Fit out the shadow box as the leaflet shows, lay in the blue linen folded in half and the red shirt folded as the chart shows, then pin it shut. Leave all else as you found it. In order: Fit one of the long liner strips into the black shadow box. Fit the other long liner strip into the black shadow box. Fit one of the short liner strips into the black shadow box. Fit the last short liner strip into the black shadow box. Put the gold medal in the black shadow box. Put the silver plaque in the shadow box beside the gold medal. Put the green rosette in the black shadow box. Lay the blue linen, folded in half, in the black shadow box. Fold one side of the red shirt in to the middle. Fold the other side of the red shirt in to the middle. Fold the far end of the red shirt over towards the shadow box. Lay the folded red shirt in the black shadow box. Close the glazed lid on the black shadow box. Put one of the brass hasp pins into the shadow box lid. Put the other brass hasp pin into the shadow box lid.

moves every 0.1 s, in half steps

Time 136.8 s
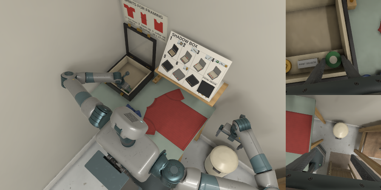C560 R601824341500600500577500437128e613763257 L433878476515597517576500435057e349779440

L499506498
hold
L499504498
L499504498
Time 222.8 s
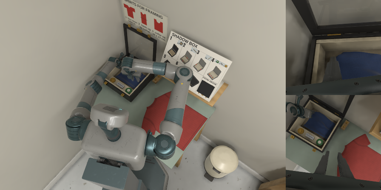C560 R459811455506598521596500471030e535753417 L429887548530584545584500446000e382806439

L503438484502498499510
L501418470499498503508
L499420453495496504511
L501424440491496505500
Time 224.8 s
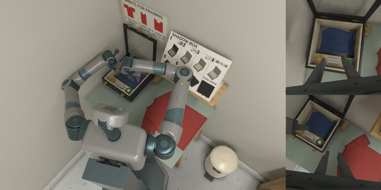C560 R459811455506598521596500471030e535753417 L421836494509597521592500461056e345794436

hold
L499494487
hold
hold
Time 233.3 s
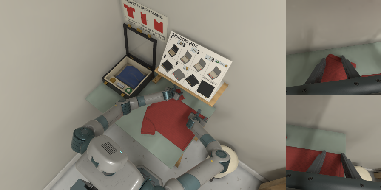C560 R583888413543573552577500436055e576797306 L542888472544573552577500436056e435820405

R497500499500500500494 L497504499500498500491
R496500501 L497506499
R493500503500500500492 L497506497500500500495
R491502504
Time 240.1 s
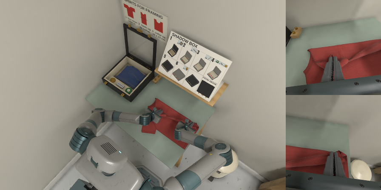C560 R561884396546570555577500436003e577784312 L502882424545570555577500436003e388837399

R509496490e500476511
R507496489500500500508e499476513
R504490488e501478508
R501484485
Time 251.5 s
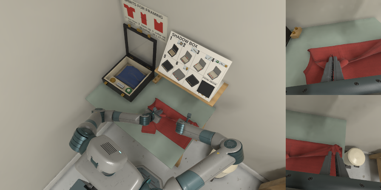C560 R554864386532586539578500437011e582760310 L502882424545570555577500436003e388837399

R445518568467480521500
R440518574465480522500
R439516575465480522500
R438518573467480521492
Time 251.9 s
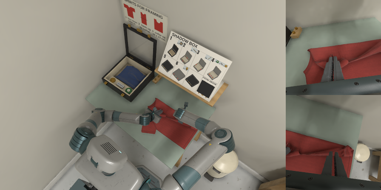C560 R544868399517596523585498447008e573757324 L502882424545570555577500436003e388837399

R440522568469480520500
R442526562473482519500
R449536547482488513500
R460544535492494507500
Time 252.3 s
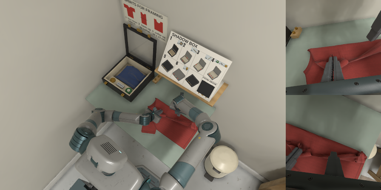C560 R535873411504600508590500456000e560765336 L502882424545570555577500436003e388837399

R471550520
R481550512
R490544502
R496538495
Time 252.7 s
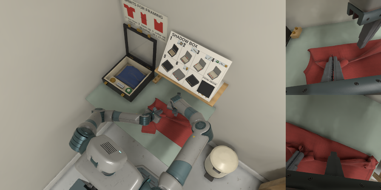C560 R530882414503600507590500457000e554773339 L502882424545570555577500436003e388837399

R501528485
R503520475
R507510467
R507504463
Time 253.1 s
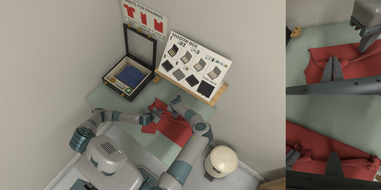C560 R531886411503600507590500457000e555775338 L502882424545570555577500436003e388837399

R507500461
R507498461
R507498463
R511500462
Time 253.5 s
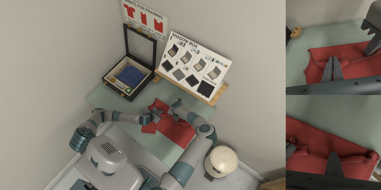C560 R532886405503600507590500457000e560774334 L502882424545570555577500436003e388837399

R516500462
R520500462
R523498465e523490481
R528498466
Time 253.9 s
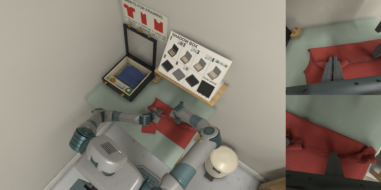C560 R535887399503600507590500457000e565772330 L502882424545570555577500436003e388837399

R528496466
R528498466
R528498466
R528498466
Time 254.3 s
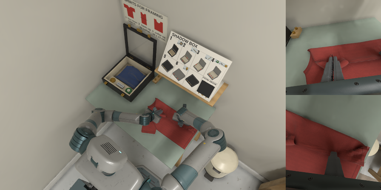C560 R540887393503600507590500457000e569770326 L502882424545570555577500436003e388837399

R530498465
R526498467
R519498476
R508498488
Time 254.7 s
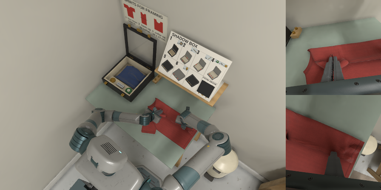C560 R545887388503600507590500457000e573769321 L502882424545570555577500436003e388837399

hold
hold
hold
R506484498507508495513
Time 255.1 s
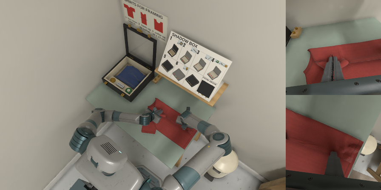C560 R545887388503600507590500457000e574769321 L502882424545570555577500436003e388837399

R514470497514514492526
R523468498521520488500
R528480500524522484514
R531492503526522484500
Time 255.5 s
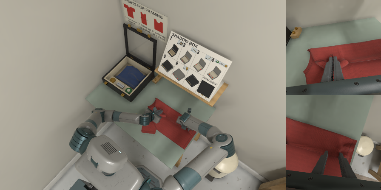C560 R548883387511598516585499448040e577766318 L502882424545570555577500436003e388837399

R533496507526520484510
R529500508524518484500
R524504506521516488500
R516512503514512492500
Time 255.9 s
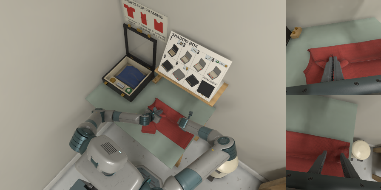C560 R554883389522593528579500438050e578769315 L502882424545570555577500436003e388837399

R509518501507506495500
R503516501
hold
hold
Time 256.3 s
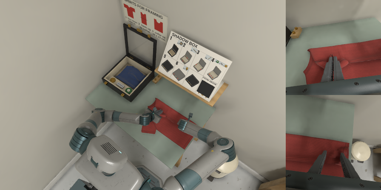C560 R555886389525592530577500436050e578772315 L502882424545570555577500436003e388837399

R499498496
hold
hold
R499502498
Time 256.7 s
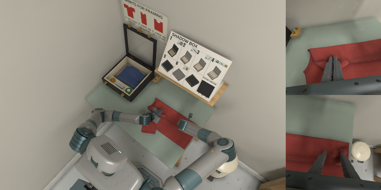C560 R555886389525592530577500436050e578772314 L502882424545570555577500436003e388837399

R499504498
R499506498
R499508498
R499508498
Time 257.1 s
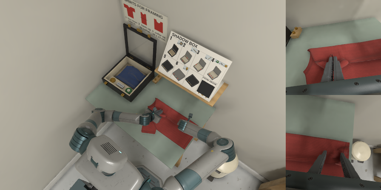C560 R555887389525592530577500436050e578773314 L502882424545570555577500436003e388837399

R499508498
R499508498
R499508498
R499508498
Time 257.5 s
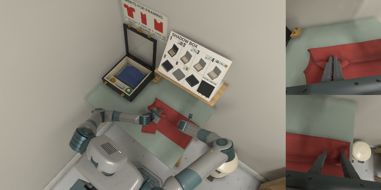C560 R555889389525592530577500436050e578774315 L502882424545570555577500436003e388837399

R499508498
Re496500506
R499498498e500500500
hold
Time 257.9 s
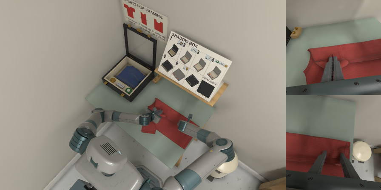C560 R555889389525592530577500436050e577774315 L502882424545570555577500436003e388837399

hold
hold
hold
hold
R501500502 L503484503
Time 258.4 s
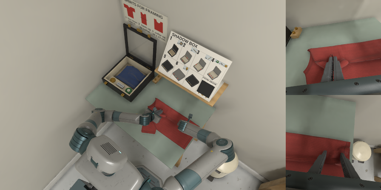C560 R555889389525592530577500436050e578774315 L502882424545570555577500436003e388837399

R504500505 L507468508
R505500507 L511456511
R507500508 L511456511
R507500508 L511456513
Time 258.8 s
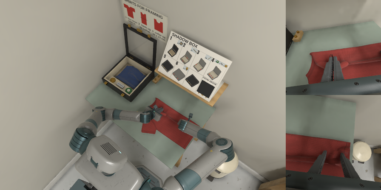C560 R556889390525592530577500436050e577774315 L504875426545570555577500436003e390835401

R509500507 L512456515501500497500
R510500509 L516462520
R510500509 L520468524e520480520
R511500511 L524474529
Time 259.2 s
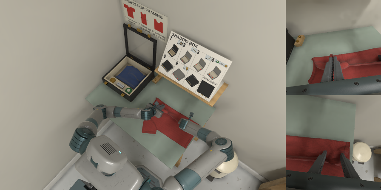C560 R557889392525592530577500436050e577774316 L507869430546569555577500436003e392833403

R511500513 L527476531
R513500512 L527478531
R512500510 L525478531
R512500510 L525478531
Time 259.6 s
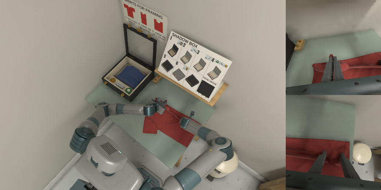C560 R559889394525592530577500436050e576774316 L512865435546570555577500436003e397830406

R511500511 L524478529
R507500508 L518484519
hold
hold
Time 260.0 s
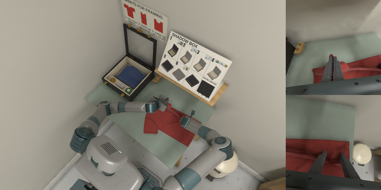C560 R560889396525592530577500436050e576774317 L515863439546569555577500436003e400828408

R502500499
hold
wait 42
R495500491
R489500483
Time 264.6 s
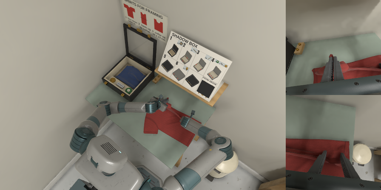C560 R560889395525592530577500436050e576774317 L515863439546569555577500436003e400828408

R483502477
R480502471
R480502471
R480502471
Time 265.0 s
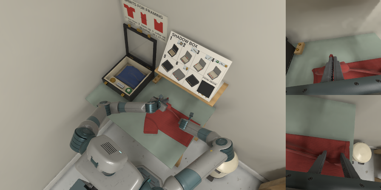C560 R557889392525592531577500436050e577774315 L515863439546569555577500436003e400828408

R486502480498502501500
hold
hold
hold
hold
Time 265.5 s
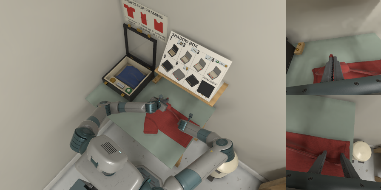C560 R555889390525592530577500436050e577775315 L515863439546569555577500436003e400828408

R500478494
R502456493500500500497
R502440493501504502496
R500444494503508503500
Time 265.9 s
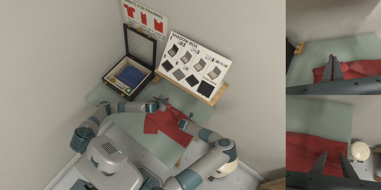C560 R556882389525592530576501435046e579771313 L515863439546569555577500436003e400828408

R496458491510520505500
R495474487516530509500
R492484486519538510500e512518476
R492488486521540511497
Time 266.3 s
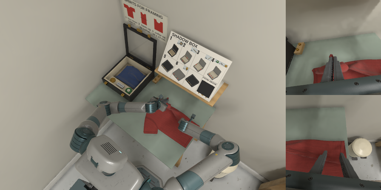C560 R555877387526591534563511423043e582770309 L515863439546569555577500436003e400828408

R491488486521540511500
R492488484521540511500
R492488484521540511500
R492488484521540511496
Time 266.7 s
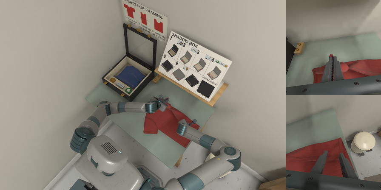C560 R553876385529588538541525412039e584775304 L515863439546569555577500436003e400828408

R492488486521540511500
R492486486521540511500
R492488486521540511500
R492488484521540511497
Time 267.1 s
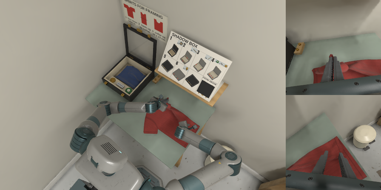C560 R552874383533585542516538409036e584782299 L515863439546569555577500436003e400828408

R491492486522538513500
R489494487524538512500
R487500488525534516500
R485504489528532517500e497544469
